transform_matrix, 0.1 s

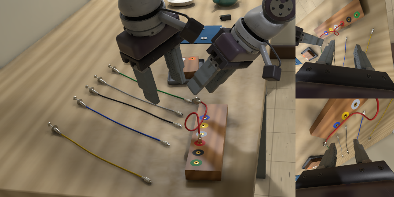R 491 -140 87, 66 9 -75, 25 91 33, 45. L 505 6 153, -3 -29 -96, 44 85 -27, 50. Camera 189 667 489, 42 -79 -44, -90 -42 -10
right matrix: -0.709 0.254 0.658 0.491 0.408 0.909 0.088 -0.140 -0.575 0.331 -0.748 0.087; gripper: 0.045
left matrix: -0.895 0.445 -0.025 0.505 0.432 0.854 -0.290 0.006 -0.107 -0.271 -0.957 0.153; gripper: 0.050

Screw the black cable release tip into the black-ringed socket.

right matrix: -0.830 0.353 0.432 0.503 0.416 0.907 0.059 -0.127 -0.371 0.228 -0.900 0.092
left matrix: -0.980 0.198 -0.011 0.511 0.190 0.923 -0.336 0.012 -0.056 -0.332 -0.942 0.158
